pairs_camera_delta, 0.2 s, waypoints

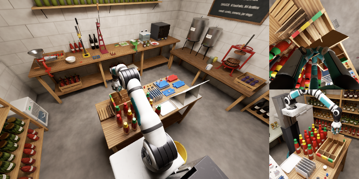R -182 10 1057, -1 70 71, 89 -33 33, 10, tips 0 -9 146, 11 -2 147, 8 13 146, -8 13 146, -11 -2 147. Base. Camera 1010, 0 -70 -72

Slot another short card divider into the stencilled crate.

position x=+45 y=-21 z=+18 rotation rx=+0.1 ry=+0.1 rz=-0.1 grip=-10 thumb thumb_x=+0 thumb_y=+4 thumb_z=-1 index index_x=-4 index_y=+3 index_z=-3 middle middle_x=-2 middle_y=-4 middle_z=-2 ring ring_x=+2 ring_y=-5 ring_z=-2 little little_x=+5 little_y=+3 little_z=-4
